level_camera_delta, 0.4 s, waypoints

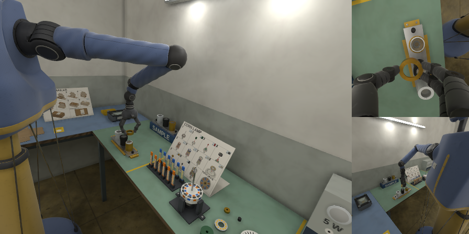R -282 591 1179, 1 100 1, -91 1 -42, 49, tips 0 -36 176, 15 35 178, -15 35 178. Base. Camera 730, 4 36 93, 100 -10 0

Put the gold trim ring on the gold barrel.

R494517467500489500485t500520495i500485496m500484496 B500500500
